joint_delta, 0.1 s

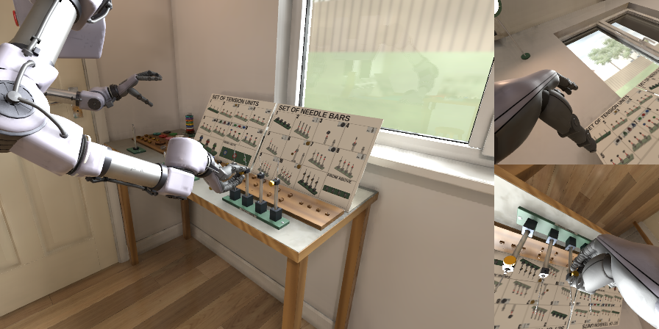R joints -41 40 103 -76 15 -54, 356 -328 126, 98 22 0, -8 34 -94, 10, tips 15 35 124, 22 60 125, 5 60 125, -11 40 63, -27 38 57. L joints -58 15 135 0 29 -1, 289 257 298, 92 -15 -37, -34 20 -92, 96, tips 15 12 123, 26 -105 124, 5 -106 125, -16 -106 122, -40 -102 103. Torso joints 621. Base. Camera -29 -967 434, 50 79 -35, 85 -53 1

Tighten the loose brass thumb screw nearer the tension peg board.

R503495490574533467490t500504499i500499500m500497499r500500498l500500498 L500500500501500500500t500500500i500500500m500500500
